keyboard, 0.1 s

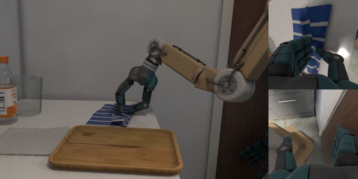R 617 624 1245, -66 75 4, 9 3 100, 156, tips 0 -96 181, 43 93 184, 14 93 184, -14 93 184, -43 93 184. L -18 301 1075, -44 90 7, 90 44 -4, 14, tips 0 21 180, 43 -19 183, 14 -19 183, -14 -19 183, -43 -19 183. Camera 1245, 1 21 98, 100 -3 0

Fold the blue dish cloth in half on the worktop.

L> a1 f1 w1 k1 l4 x1
